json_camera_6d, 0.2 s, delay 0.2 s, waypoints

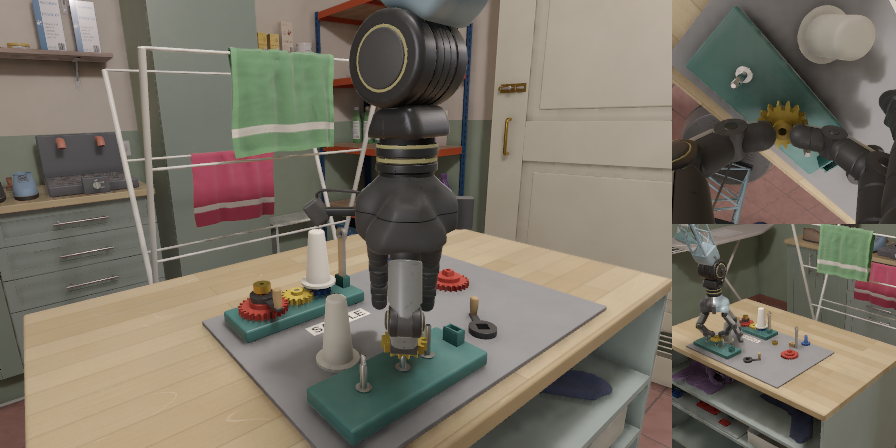R 73 119 452, 3 97 26, 15 -26 95, 11, tips 0 -19 158, 30 95 176, 0 15 160, -30 95 176. Camera 1163, -3 -97 -26
{"arm": {"position": [0.073, 0.119, 0.452], "rotation": [-0.989, -0.014, 0.149, 0.147, -0.261, 0.954], "gripper": 0.011, "thumb": [0.000, -0.019, 0.158], "index": [0.030, 0.095, 0.176], "middle": [0.000, 0.015, 0.160], "ring": [-0.030, 0.095, 0.176]}}

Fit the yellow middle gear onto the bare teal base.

{"arm": {"position": [0.073, 0.128, 0.454], "rotation": [-0.988, -0.013, 0.154, 0.153, -0.256, 0.955], "gripper": 0.000, "thumb": [0.000, -0.014, 0.156], "index": [0.030, 0.095, 0.176], "middle": [0.000, 0.008, 0.156], "ring": [-0.030, 0.095, 0.176]}}
